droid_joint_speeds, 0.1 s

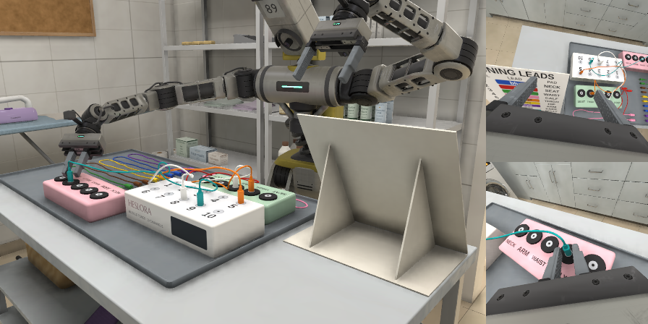R joints 79 47 -83 52 -61 38 -44, 696 -341 84, 70 40 -59, 50 -87 0, 21. L joints 123 62 -87 99 -85 84 25, 503 283 339, 60 -16 -79, -26 -97 0, 110. Torso joints 373. Base. Camera 1294 659 388, -78 -57 -26, -58 81 -2

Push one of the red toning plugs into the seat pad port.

[0.43, 0.16, -0.24, 0.14, 0.08, 0.53, 0.03, 0.81, -0.01, -0.01, -0.01, -0.02, 0.00, -0.01, -0.01, 0.00, 0.001, 0.000, 0.000, 0.00]
